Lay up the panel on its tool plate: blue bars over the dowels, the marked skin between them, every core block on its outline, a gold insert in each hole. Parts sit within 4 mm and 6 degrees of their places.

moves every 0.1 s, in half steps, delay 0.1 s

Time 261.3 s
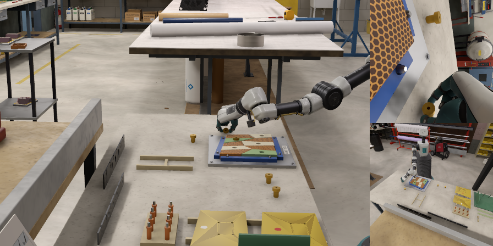C516 R542673834502577563400500503009t515531625i515566625m506544573r490541565l479539559e641634829

Rm500500497r500500497l501500497
Rm500500497r500500497
hold
Rm500500498l500501499
hold
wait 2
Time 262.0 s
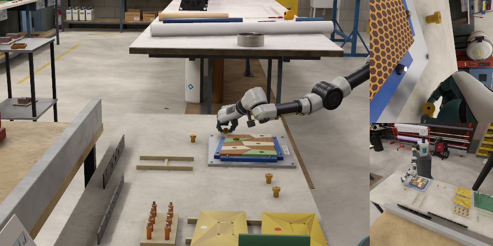C516 R542673834502577563400500504009t515531624i516566626m506544569r490541561l479540556e641634829

hold
R506476498
R508458494496500501500
R512446486484492499500
R516450481472484498500
R519448472463478499500
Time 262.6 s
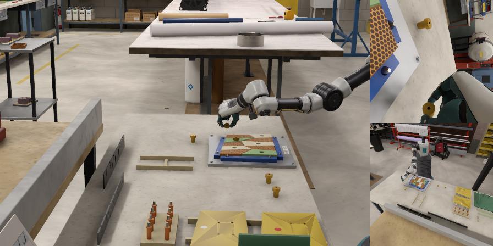C516 R544665832500583555400500498009t515531624i516566626m506544569r490541561l479540556e642638832

R522448462459478497500
R525456458458476493500
R523466460456476489500
R523476460458476488500
R523480460458476488500
